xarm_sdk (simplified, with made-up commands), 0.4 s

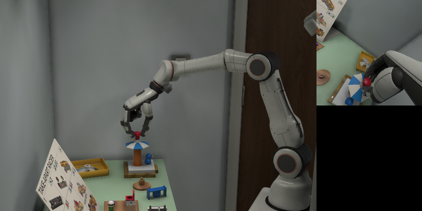R 700 -2 934, 0 1 -100, 86 51 0, 21, tips 20 44 176, 33 87 178, 9 85 178, -14 61 79, -31 59 72. Camera -198 1708 1581, 41 -87 -26, -90 -43 1
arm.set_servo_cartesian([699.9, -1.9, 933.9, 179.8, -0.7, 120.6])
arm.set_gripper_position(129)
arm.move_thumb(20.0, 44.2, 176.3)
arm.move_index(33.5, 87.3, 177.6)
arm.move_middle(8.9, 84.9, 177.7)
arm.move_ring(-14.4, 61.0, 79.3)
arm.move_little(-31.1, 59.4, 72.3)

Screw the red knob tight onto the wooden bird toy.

arm.set_servo_cartesian([699.9, -1.8, 932.9, 180.5, -0.5, 97.9])
arm.set_gripper_position(31)
arm.move_thumb(23.0, 62.2, 171.3)
arm.move_index(32.4, 79.4, 175.6)
arm.move_middle(8.0, 76.9, 174.7)
arm.move_ring(-14.9, 61.2, 79.0)
arm.move_little(-30.3, 59.0, 72.7)
